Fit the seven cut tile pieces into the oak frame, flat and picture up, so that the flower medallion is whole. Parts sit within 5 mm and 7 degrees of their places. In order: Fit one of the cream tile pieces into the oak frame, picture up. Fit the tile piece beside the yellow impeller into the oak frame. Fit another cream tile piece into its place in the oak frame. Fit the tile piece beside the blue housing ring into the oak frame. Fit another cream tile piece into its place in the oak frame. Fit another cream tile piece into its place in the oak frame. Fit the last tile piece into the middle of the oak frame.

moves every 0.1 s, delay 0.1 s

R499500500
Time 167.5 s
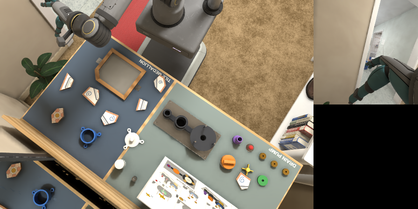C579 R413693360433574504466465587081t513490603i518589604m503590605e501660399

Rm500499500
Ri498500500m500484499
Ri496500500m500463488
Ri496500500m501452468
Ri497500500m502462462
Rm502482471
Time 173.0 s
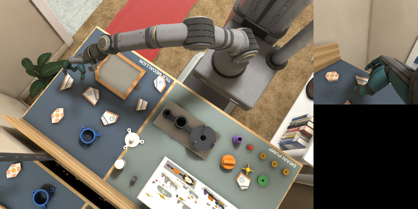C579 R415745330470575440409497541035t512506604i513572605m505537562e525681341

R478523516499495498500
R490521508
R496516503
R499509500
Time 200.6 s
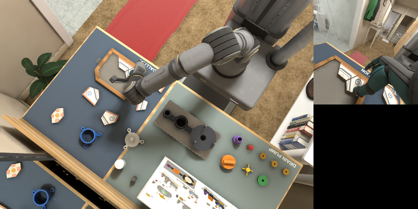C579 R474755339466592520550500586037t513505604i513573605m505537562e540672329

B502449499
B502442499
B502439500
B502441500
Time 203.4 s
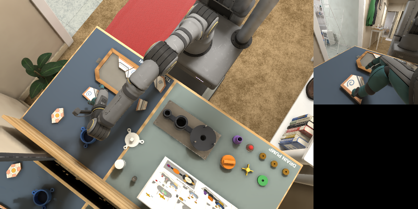C579 R435759315447579532552500585044t513501604i513578605m505537562e500698329

hold
hold
R496503503
R492507505
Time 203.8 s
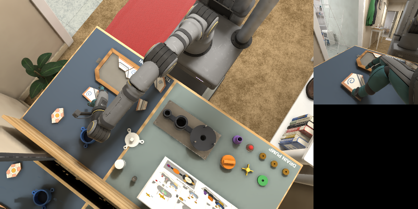C579 R435759314447578532552500585044t513501604i513578605m505537562e500699328

R488516508
R487522508
R490522506
R494517503500499501500e493509502
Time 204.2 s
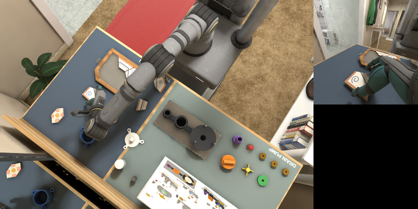C579 R432763316447578532552500585044t513501604i513578605m505537562e497702329

R498509501
hold
hold
Rt500503500i500497500
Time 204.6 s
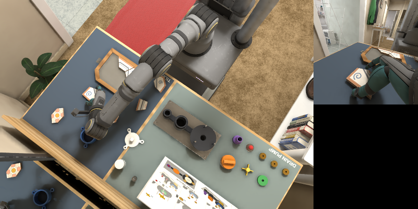C579 R430768317446578532551500586044t513501604i513578605m505537562e496704329

Rt500505500i500495500
hold
Rt500504500i500495500
Rt500504500i500495500
Ri500495500
Rt500501500i500498500
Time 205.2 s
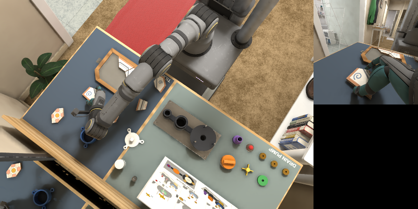C579 R430768317446578532551500586036t513506604i513572605m505537562e496704329

Rt500505500i500494500m500500499
Rt500510500i501490500m500500497
Rt500511500i501489500
Rt500512499i501489499m500500497
Ri501489499m500500497
hold
Rm500500497
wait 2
R500493500t501511500m500500498
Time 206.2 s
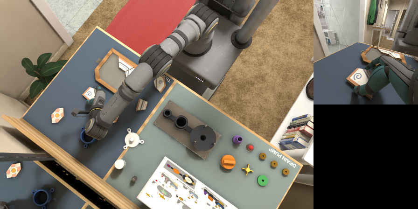C579 R430768317446578532551500586034t513507604i513570605m505537556e496704329

R499486500
R499475500
R500469501m500501498
R500470501
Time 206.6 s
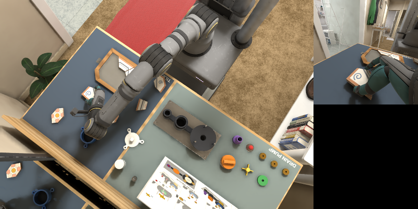C579 R430764317446578532551500586034t513507605i513570605m505537554e496702330

R500478501
R500488500
hold
R500498500
